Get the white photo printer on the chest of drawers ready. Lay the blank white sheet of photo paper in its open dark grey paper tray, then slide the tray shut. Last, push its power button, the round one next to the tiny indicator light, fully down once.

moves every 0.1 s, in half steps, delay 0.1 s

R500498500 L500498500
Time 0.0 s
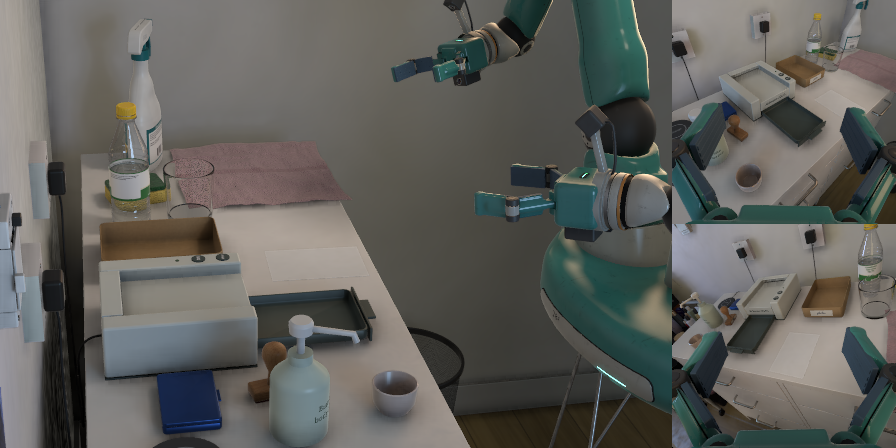C525 R537632673422514439444527578096e598564672 L551624540415515551552502586096e647560511

R493502495502502499500
R483510485503506495500
R468522472510510490500
R449532458514514486495
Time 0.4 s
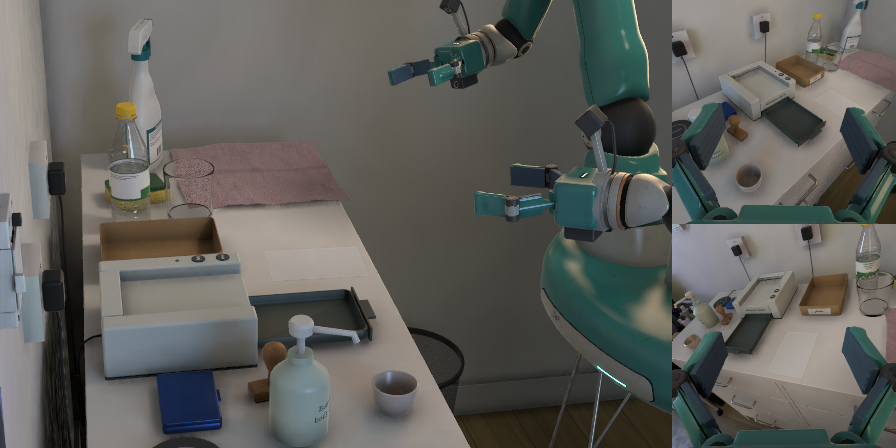C525 R533635670420519443448526581096e598563669 L551624540415515551552502586096e647561511

R436540448519514482500
R430546443522510480500
R428548442523508477500
R427550440523506477496
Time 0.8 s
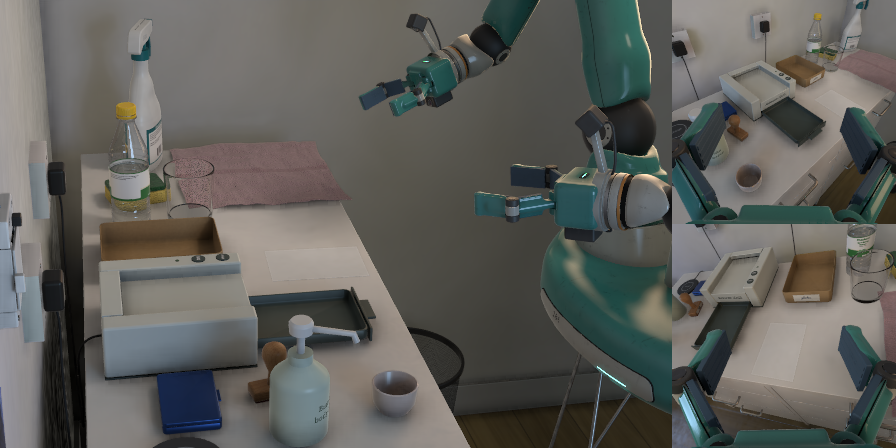C525 R518645658420538453458521588091e597562666 L551624540415515551552502586096e647560511

R427548440524504476500
R427548440523504474500
R428548442523504471500
R431548442523504471497
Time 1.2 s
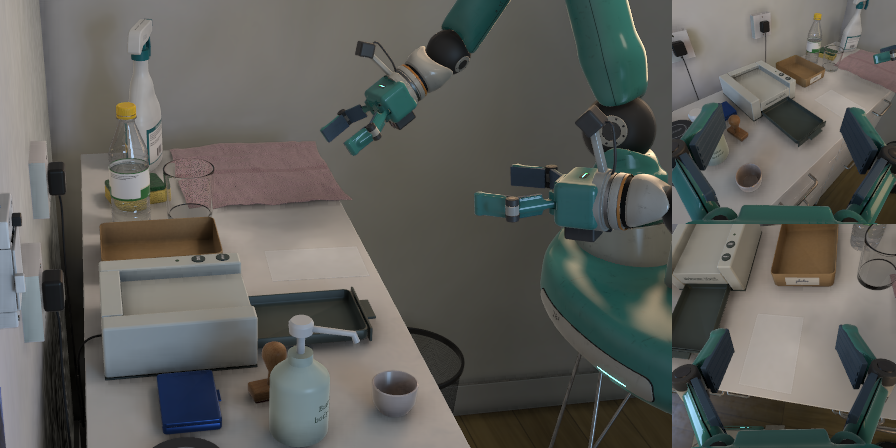C525 R505654647426556462463514592087e591563666 L551624540415515551552502586096e647560511

R435548447523506471500
R442550449520508471500
R450552456519510469500
R457554465516510469497
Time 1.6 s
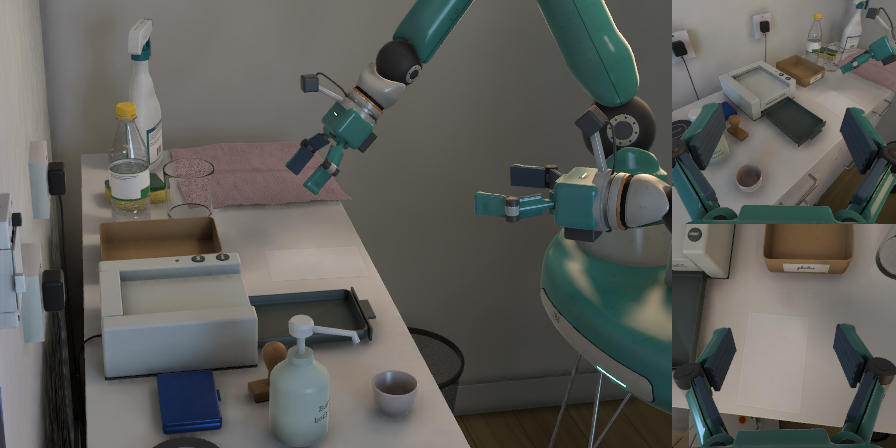C525 R492666636440576475469506595084e576568663 L551624540415515551552502586096e647560511

R463556473515512470500
R469556476514512469500
R477548480512512473500
R482538484509510480500
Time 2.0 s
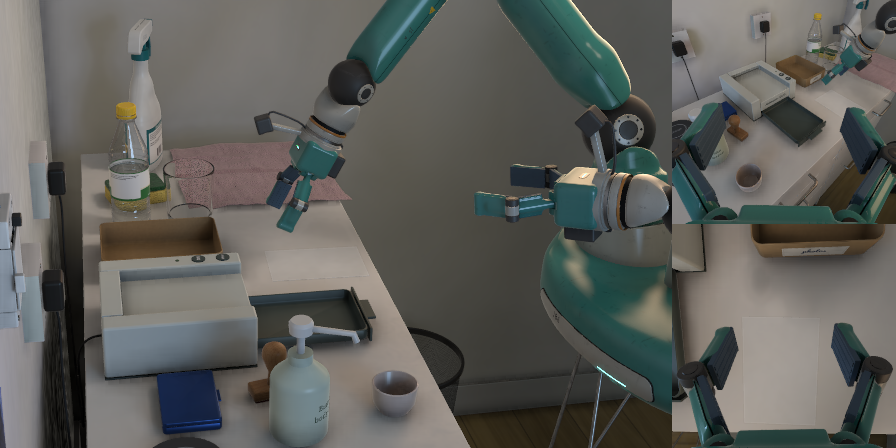C525 R484679629459591490479502598081e557578654 L551624540415515551552502586096e647560511

R490522490506506488500
hold
R501498502
hold
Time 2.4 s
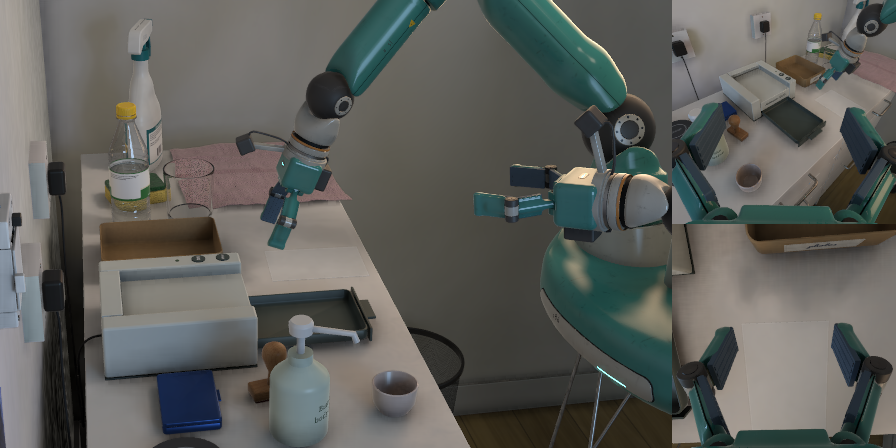C525 R482683628464593493482500598081e553581651 L551624540415515551552502586096e647561511

hold
hold
hold
R500496503
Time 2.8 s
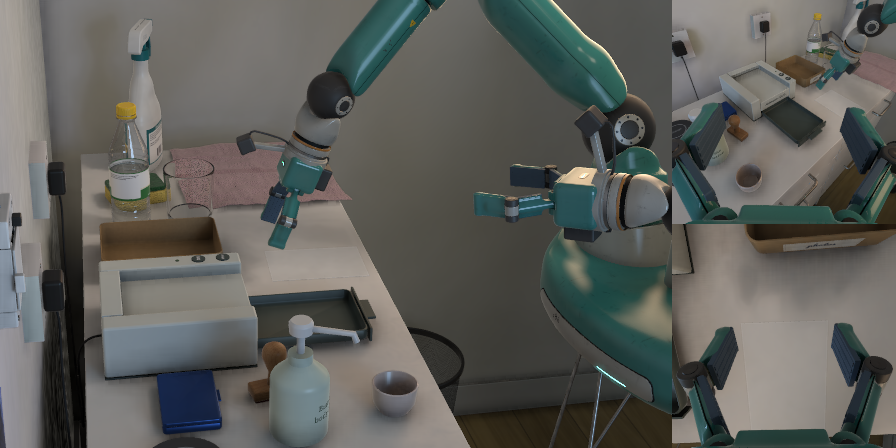C525 R482683628464593493482500598081e554581651 L551624540415515551552502586096e647561511

hold
hold
R500498500500500500489
R496508498
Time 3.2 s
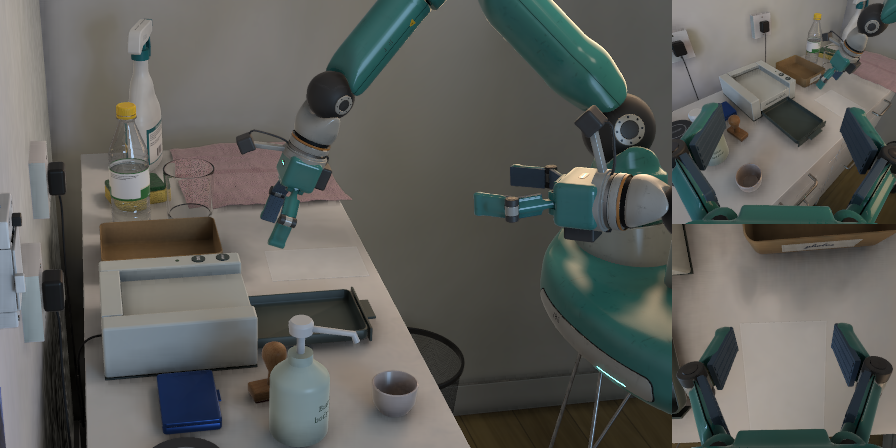C525 R482683628464593493482500598081e554581651 L551624540415515551552502586096e647561511

R492520496
R485536494
R481544495
R485540497
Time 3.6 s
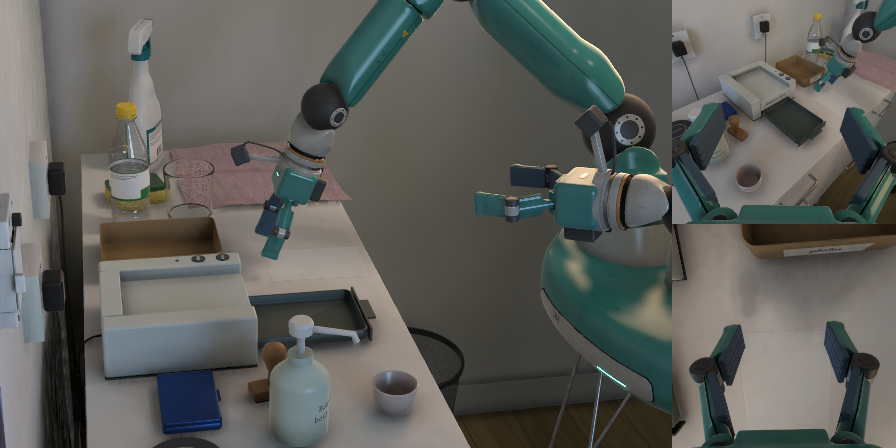C525 R479690627464593493482500598070e549586650 L551624540415515551552502586096e647561511

R490530497
R496520498
R497512500
hold
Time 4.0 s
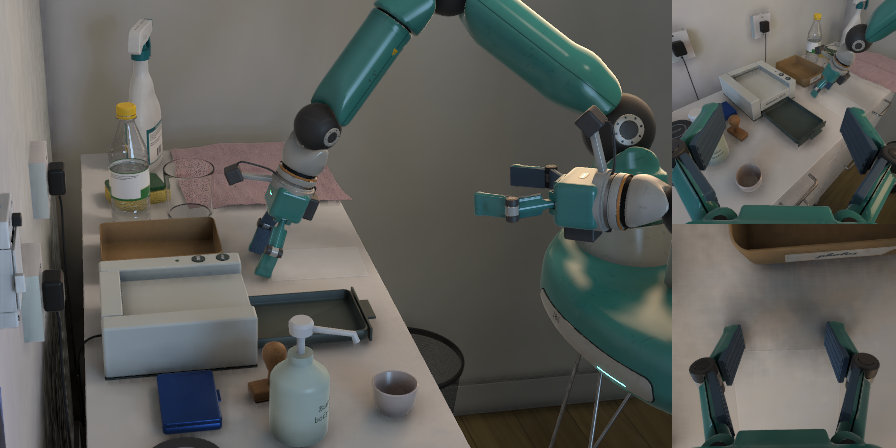C525 R478695627464593493482500598070e546589650 L551624540415515551552502586096e647560511

R500502500
hold
hold
R507502502
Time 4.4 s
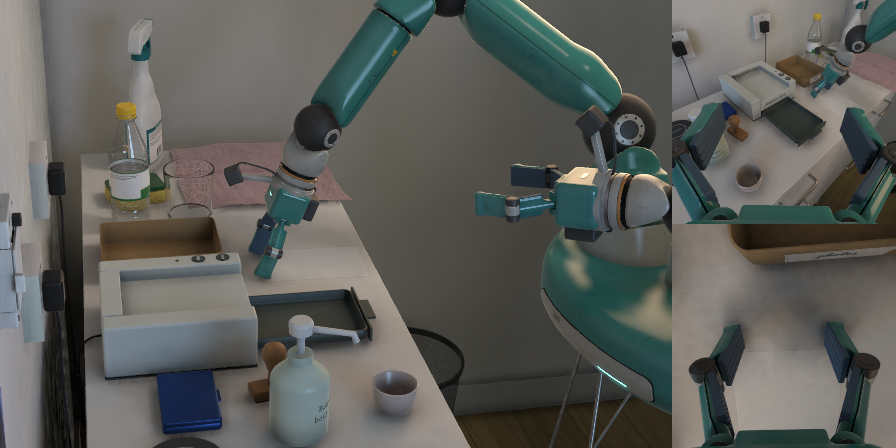C525 R478695627464593493482500598071e545589650 L551624540415515551552502586096e647560511

R515502503
R521502504
R524502504
R524502504500498497500
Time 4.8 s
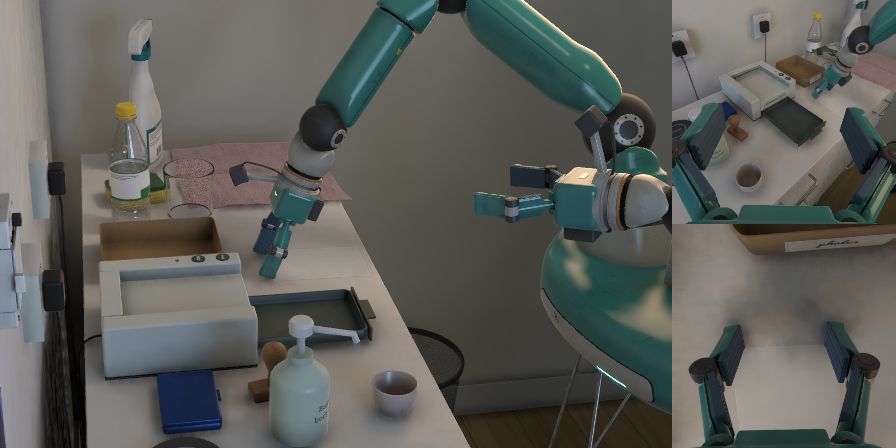C525 R480695627464593493482500598070e546588650 L551624540415515551552502586096e647561511

R527504505
R524502504
R524502504
R522502503
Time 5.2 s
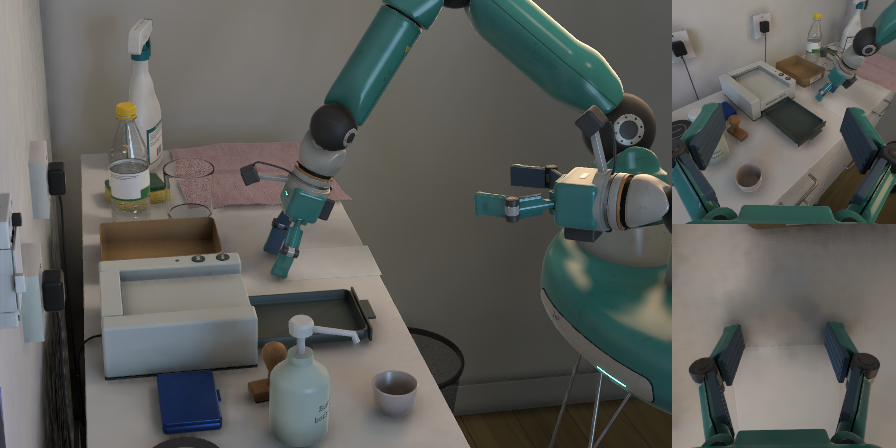C525 R485695628464593493481500598071e549586651 L551624540415515551552502586096e647561511

R524502504500498500500
R524502504
R524502504
R524502504500498497500
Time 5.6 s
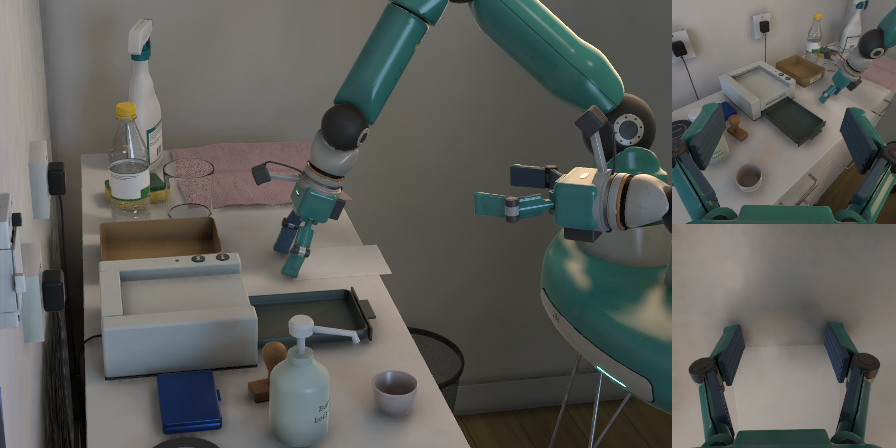C525 R489695629464593493480500598070e550584652 L551624540415515551552502586096e647561511

R524502504
R524502504
R521502504
R514502502
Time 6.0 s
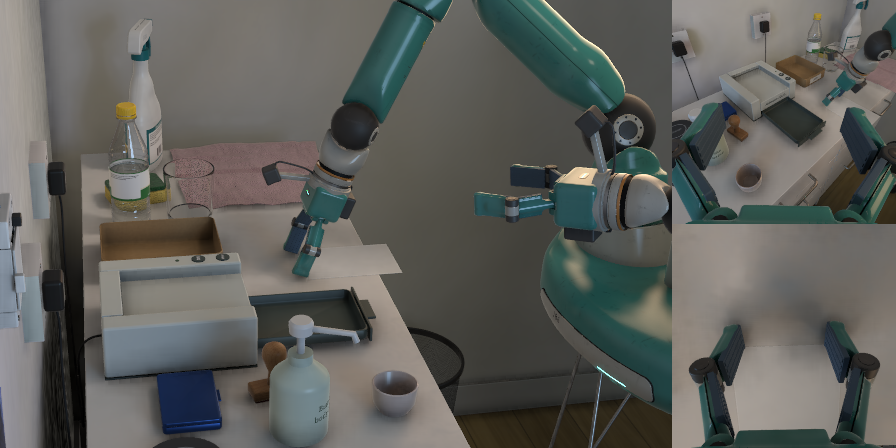C525 R493695629464593492479500598071e552583653 L551624540415515551552502586096e647561511

hold
hold
hold
R503494500500492503505
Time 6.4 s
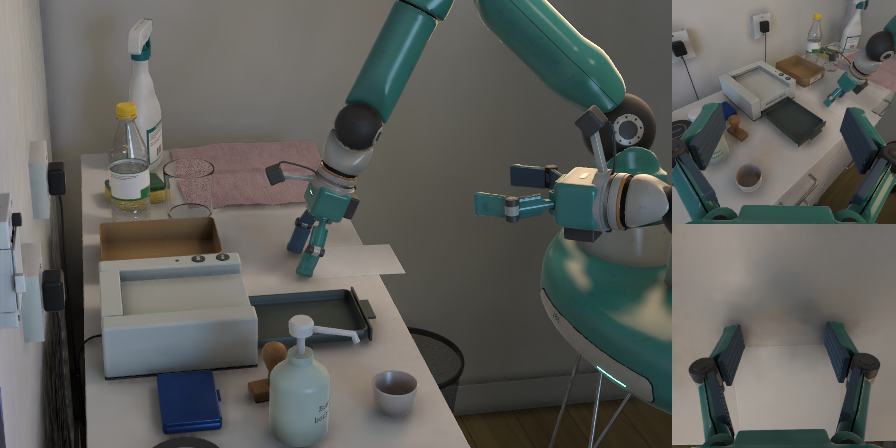C525 R493695629465593492479500598071e552583653 L551624540415515551552502586096e647561511

R503486500501482507500
R503472500500474510500
R503464500500468513494
R506464501500464516500
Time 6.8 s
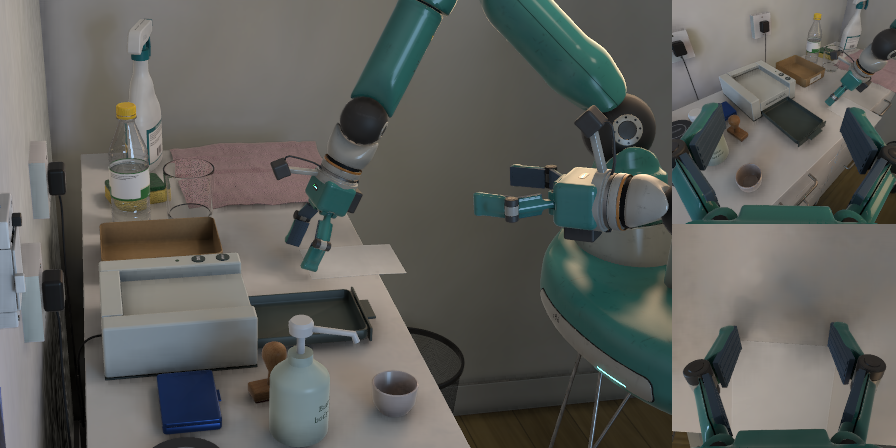C525 R494691629460591486462498593075e556580656 L551624540415515551552502586096e647561511

R507466502500464516488
R514470504501466514500
R518474506501466514500
R526484510503464513500
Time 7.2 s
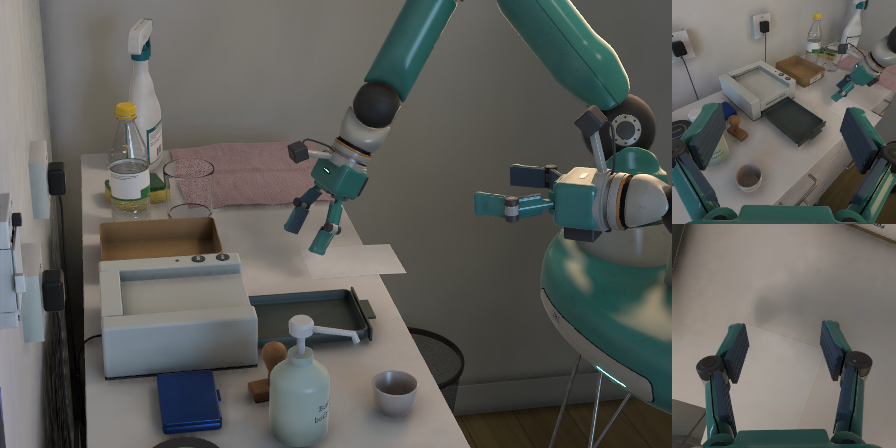C525 R496684630456586475440492580063e562576660 L551624540415515551552502586096e647561511

R528490513501464514496
R532494515501464514500
R535496515501464514497
R537498514501466514500
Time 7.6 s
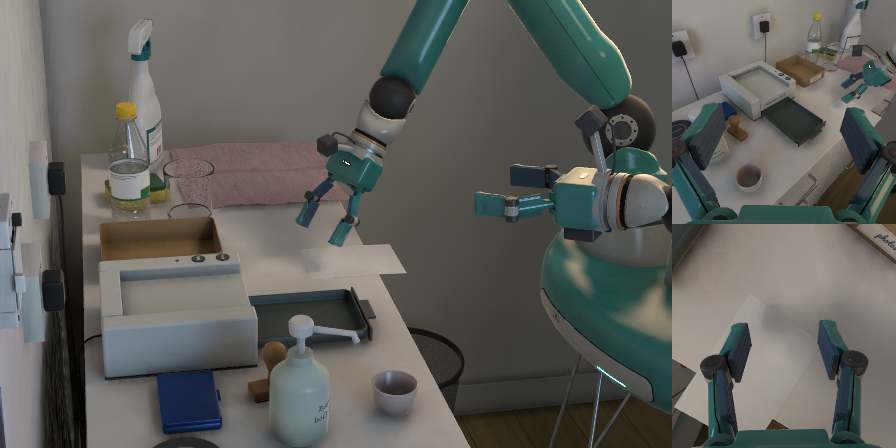C525 R503683633455582464422484561056e566575664 L551624540415515551552502586096e647561511

R537500514501466514500
R538500516501466517500
R538498519501466520495
R539498517501468520500
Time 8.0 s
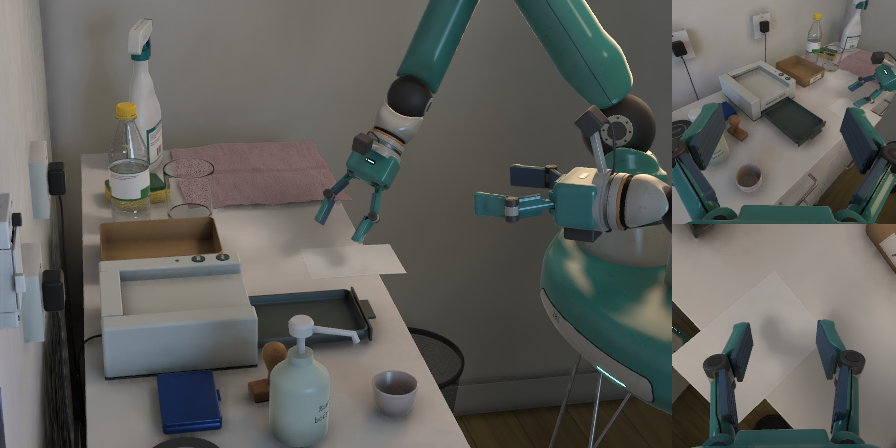C525 R511683636455576454413473540052e570575669 L551624540415515551552502586096e647561511

R539500517501468520497
R539500517499468521500
R542500518497470522497
R542500518497472525500
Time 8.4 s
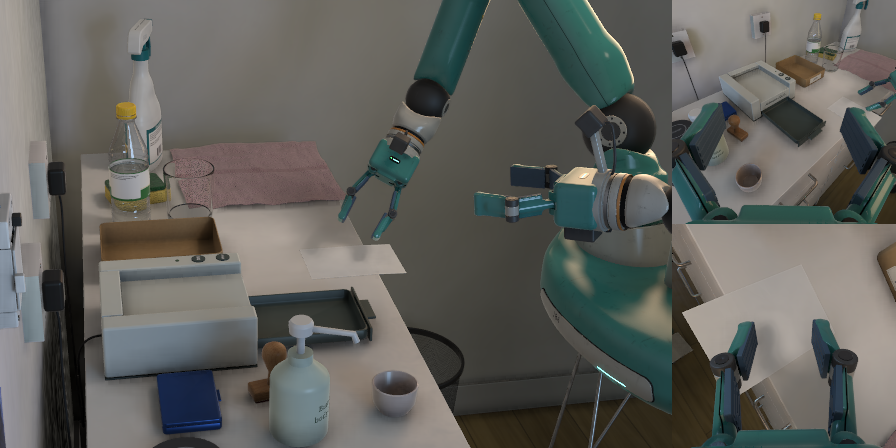C525 R519683640455569443411458520046e572576675 L551624540415515551552502586096e647561511

R542498518497474528500
R542498521495476529497
R543498519495478529495
R543500519495480532500
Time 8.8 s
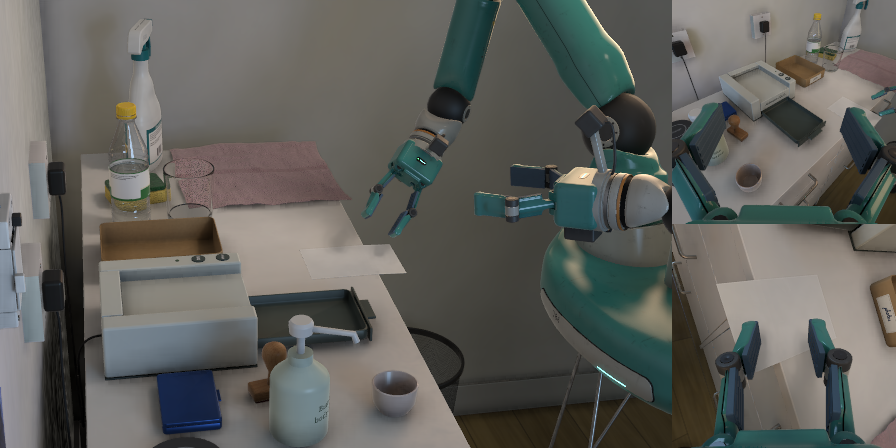C525 R528683644453557433420440506041e574580682 L551624540415515551552502586096e647561511

R542500518493482533497
R541502519493486533500
R538504519493488536500
R531512516493488536497
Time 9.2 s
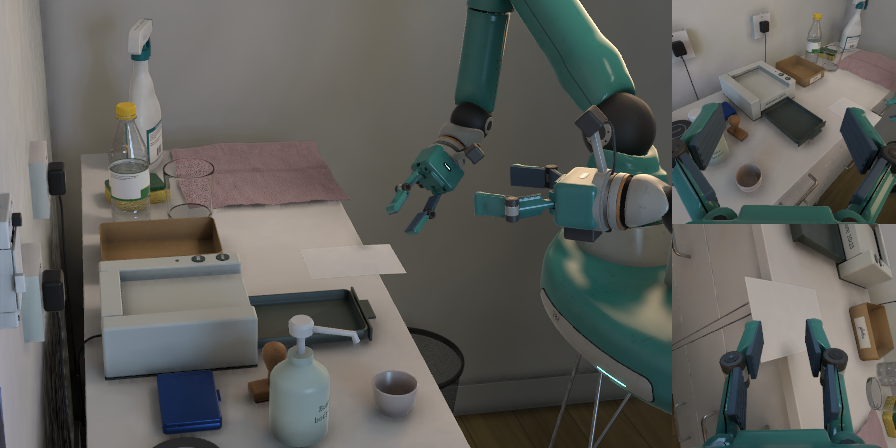C525 R537684648448541425437422502038e576589692 L551624540415515551552502586096e647561511

R523520513492488535495
R511524507492488535500
R504526502495488535500
R497526500496488537500
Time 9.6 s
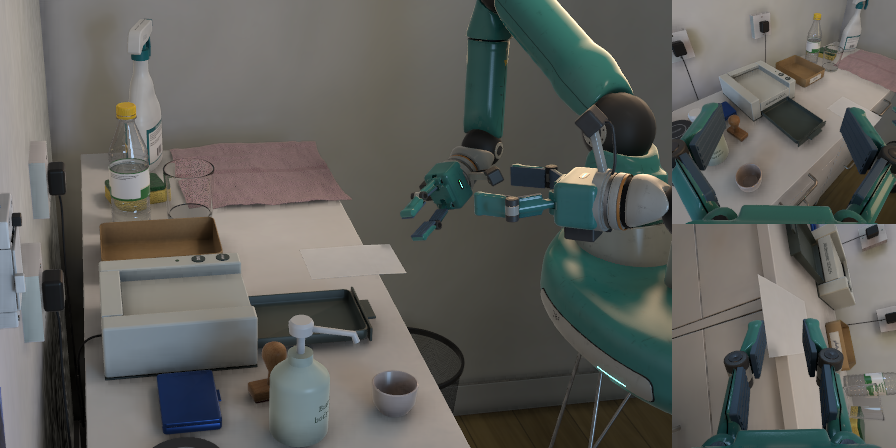C525 R540689650446522419460409502033e574604701 L551624540415515551552502586096e647561511

R493524498497488535497
R493524498497488535500
R492522496500488536500
R487520490500490536500
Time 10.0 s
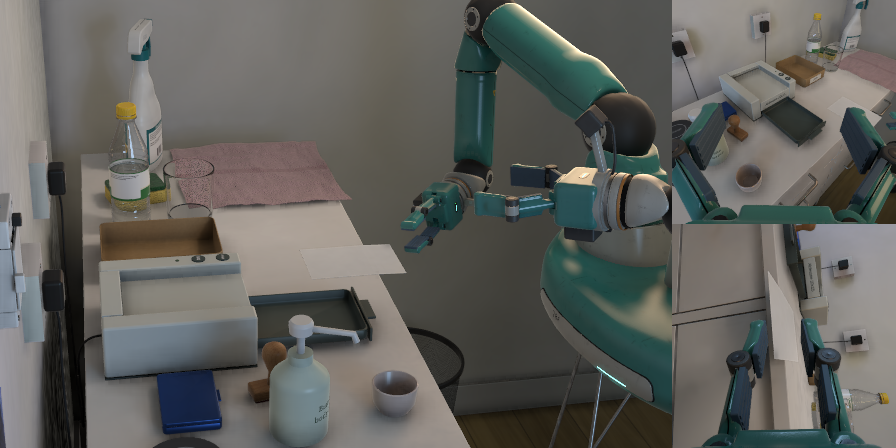C525 R539694650449508414482402501030e571615704 L551624540415515551552502586096e647560511

R481518482501490530500
R475512471499494518500
R471502464
R473498465
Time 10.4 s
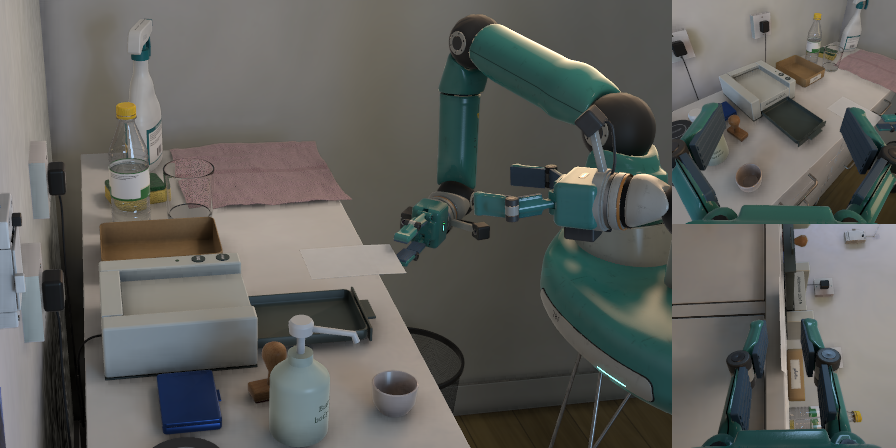C525 R533698644454499411500400501030e564626702 L551624540415515551552502586096e647560511

R479498473
R489498486
hold
hold
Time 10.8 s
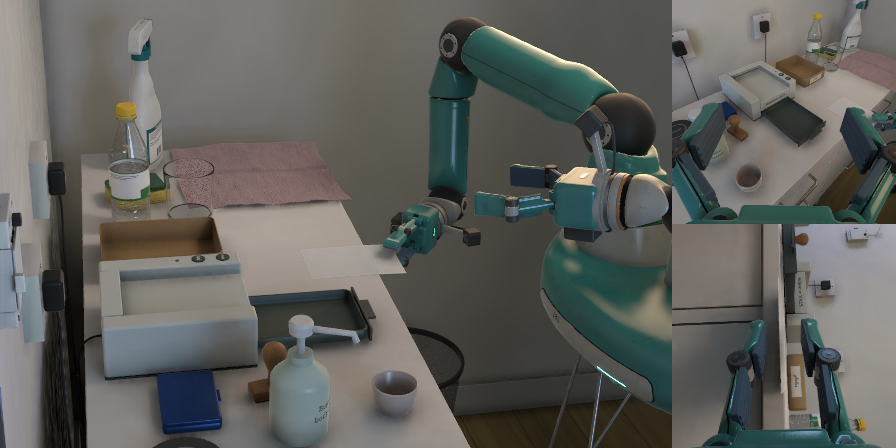C525 R531698640454499411500400501030e561626700 L551624540415515551552502586096e647561511

hold
R501498502500500500470
hold
hold
